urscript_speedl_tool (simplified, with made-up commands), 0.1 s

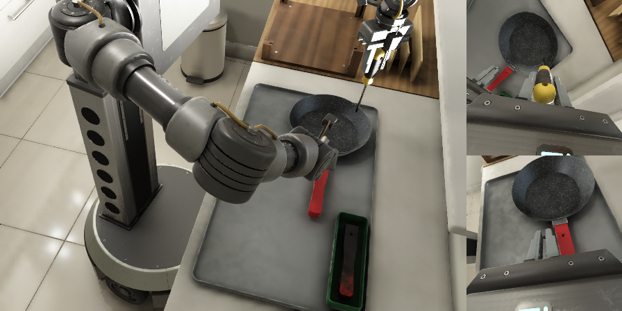R 245 865 760, 19 71 68, 97 0 -26, 8. L 382 702 906, 1 100 2, 93 -1 36, 33. Base. Camera 941, 5 76 65, 100 -6 0

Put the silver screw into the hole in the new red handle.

right: speedl(in_tool([-0.001, 0.098, 0.010, 0.00, 0.00, 0.00]), a=5)
right: rq_move(255)
left: speedl(in_tool([0.000, 0.000, 0.000, 0.00, 0.00, 0.00]), a=5)
left: rq_move(202)
set_base([0.000, 0.000, 0.00])
